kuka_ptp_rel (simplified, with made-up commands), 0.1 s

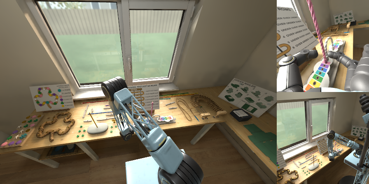R joints -32 62 1 129 -86 86 -63, 535 -19 105, 46 -88 -6, -86 -43 -27, 28, tips 0 -26 157, 30 125 157, 0 24 160, -30 124 157. Torso joints 505. Base. Camera 24 188 906, 75 -14 -65, -19 -98 0

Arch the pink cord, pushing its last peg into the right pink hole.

PTP_REL {A1 -0.62, A2 -2.60, A3 0.07, A4 1.18, A5 0.86, A6 0.21, A7 8.20}
GRIP(27.3)
